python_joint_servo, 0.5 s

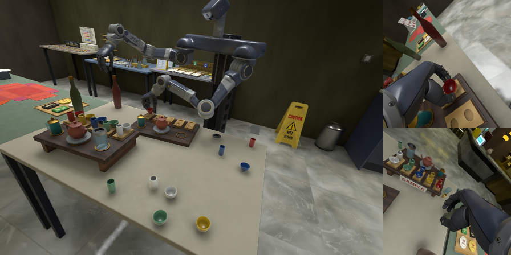R joints 76 91 -63 80 91 -80 -8, 514 -435 313, 0 0 -100, 98 20 0, 19, tips 15 30 124, 24 65 126, 7 65 125, -10 40 66, -21 39 60. L joints -20 49 -55 78 39 -69 2, 361 -245 83, 0 0 -100, -26 97 0, 37, tips 15 -20 124, 24 -72 125, 6 -72 125, -10 -42 56, -22 -42 51. Torso joints 573. Base. Camera 1042 604 560, -70 -51 -49, -62 78 9
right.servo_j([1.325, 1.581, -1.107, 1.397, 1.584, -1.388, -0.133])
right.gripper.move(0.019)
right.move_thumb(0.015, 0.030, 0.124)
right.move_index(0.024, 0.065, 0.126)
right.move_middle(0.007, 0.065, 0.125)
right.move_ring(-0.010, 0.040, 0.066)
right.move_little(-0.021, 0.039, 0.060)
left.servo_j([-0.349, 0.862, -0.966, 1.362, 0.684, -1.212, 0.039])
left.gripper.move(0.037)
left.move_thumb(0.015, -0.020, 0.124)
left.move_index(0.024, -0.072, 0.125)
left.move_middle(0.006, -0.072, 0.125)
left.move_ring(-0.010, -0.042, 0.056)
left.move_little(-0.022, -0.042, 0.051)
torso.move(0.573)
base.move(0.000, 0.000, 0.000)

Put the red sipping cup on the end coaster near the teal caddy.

right.gripper.move(0.020)
right.move_thumb(0.015, 0.031, 0.124)
right.move_index(0.024, 0.064, 0.126)
right.move_ring(-0.010, 0.040, 0.065)
right.move_little(-0.021, 0.039, 0.059)
left.servo_j([-0.341, 0.850, -0.966, 1.358, 0.681, -1.191, 0.026])
left.gripper.move(0.023)
left.move_thumb(0.016, -0.033, 0.122)
left.move_index(0.023, -0.065, 0.124)
left.move_middle(0.006, -0.066, 0.124)
